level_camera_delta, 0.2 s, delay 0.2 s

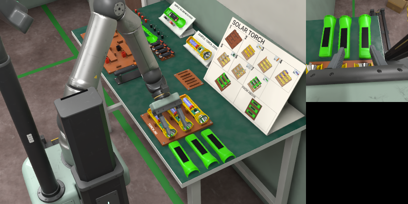R -10 1131 1133, 36 67 -65, -87 0 -49, 60. Camera 1206, -6 66 75, 100 9 0

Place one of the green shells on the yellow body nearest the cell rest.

R551505467553503528500
